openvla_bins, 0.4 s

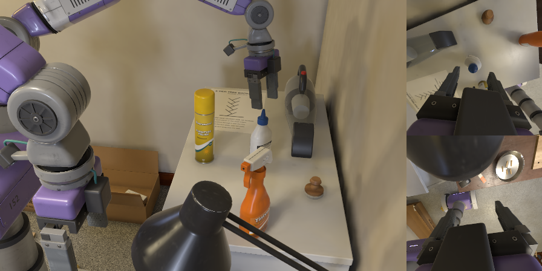R -165 151 579, 0 84 54, -16 53 -83, 94. L 161 -96 1103, 13 89 44, -63 42 -66, 66. Camera 1572, 0 -84 -54

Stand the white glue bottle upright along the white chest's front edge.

128 128 128 128 128 128 255 128 153 145 128 128 128 178
